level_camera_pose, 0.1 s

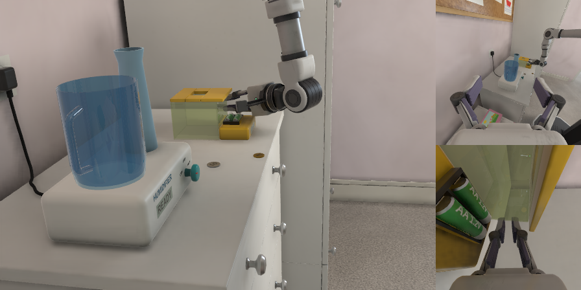R 11 287 1120, -73 21 65, -15 -98 14, 13. L -152 -32 243, -15 8 99, 99 -4 16, 96. Camera 1143, -2 33 94, 100 6 0
R503572530427521565485402514013 L462492311485508599599496516096

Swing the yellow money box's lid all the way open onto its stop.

R501572530428521566485402514026
